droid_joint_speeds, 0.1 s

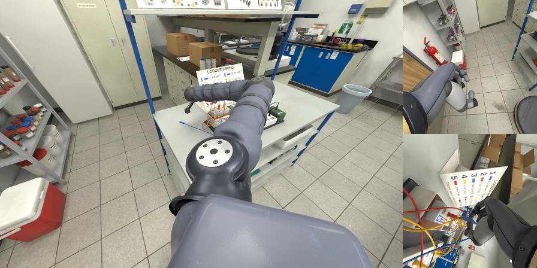R joints 74 109 -93 91 27 -87 36, 159 -824 176, -79 -39 -47, 45 -89 0, 0, tips 17 36 106, 19 56 108, 6 45 63, -10 43 56, -22 42 51. L joints 98 76 -87 102 115 -63 0, 499 298 244, -17 -30 -94, -86 51 -1, 14, tips 17 -27 107, 17 -68 108, 6 -43 74, -10 -41 66, -21 -39 60. Torso joints 711. Base. Head -76 42. Camera 70 -81 570, 18 -72 -67, -97 -24 0

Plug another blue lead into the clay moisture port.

[-0.03, -0.03, 0.02, -0.01, -0.04, -0.02, -0.06, 1.00, 0.000, 0.000, 0.000, 0.000, 0.000, 0.000, 0.000, 0.000, 0.000, 0.000, 0.000, 0.000, 0.000, 0.000, 0.000, 0.00, -0.01, 0.00, -0.01, 0.00, 0.00, 0.00, 0.85, 0.000, 0.000, 0.000, 0.000, 0.000, 0.000, 0.000, 0.000, 0.000, 0.000, 0.000, 0.000, 0.000, 0.000, 0.000, 0.000, 0.000, 0.000, 0.00, 0.00, 0.00]
